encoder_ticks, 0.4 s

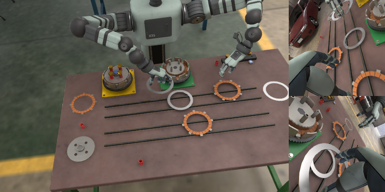R joints 127 36 62 117 33 -18 -86, 429 -36 134, 12 -1 -99, 7 100 0, 81, tips 11 -6 105, 19 88 104, 3 88 105, -8 33 55. L joints 154 71 38 110 56 -34 -103, 430 302 159, -1 -1 -100, -50 87 0, 74, tips 13 4 105, 20 -83 105, 5 -82 105, -8 -34 55. Torso joints 660. Base. Camera 1246 -106 1052, -63 -1 -78, 9 99 -9
3491,2461,2753,3383,2419,1843,1068,81,11,-6,105,19,88,104,3,88,105,-8,33,55,3800,2859,2486,3297,2687,1656,877,74,13,4,105,20,-83,105,5,-82,105,-8,-34,55,660,0,0,2048

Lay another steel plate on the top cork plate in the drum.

3506,2418,2809,3504,2418,1932,1202,81,12,-25,96,20,96,101,2,99,102,-8,34,56,3799,2858,2486,3296,2686,1657,877,74,13,4,105,20,-83,105,5,-82,105,-8,-34,55,660,0,0,2048
